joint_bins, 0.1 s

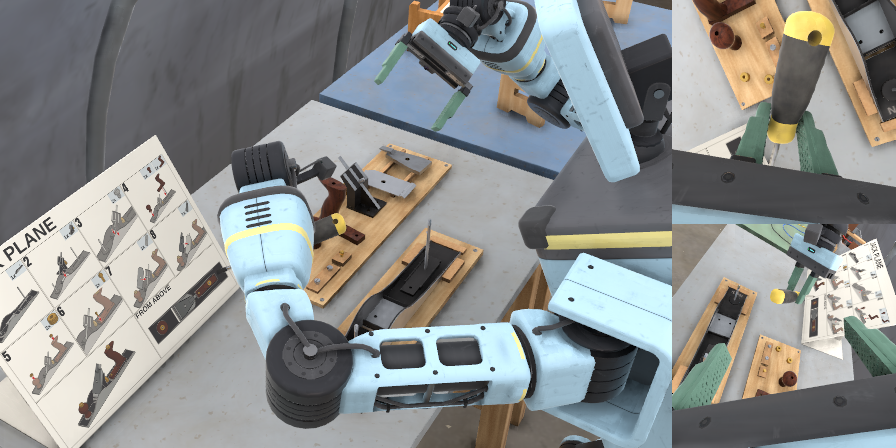R joints 95 33 -32 109 -79 80 -57, 478 -67 323, 10 87 -49, 75 26 61, 110. L joints 118 46 -77 96 -76 82 -80, 544 175 173, 7 -41 -91, -75 59 -32, 27. Torso joints 407. Base. Camera -51 990 1025, 42 -65 -63, -84 -54 0

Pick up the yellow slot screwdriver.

137 122 124 115 129 140 95 250 133 120 127 125 135 122 152 0 127 128 128 128
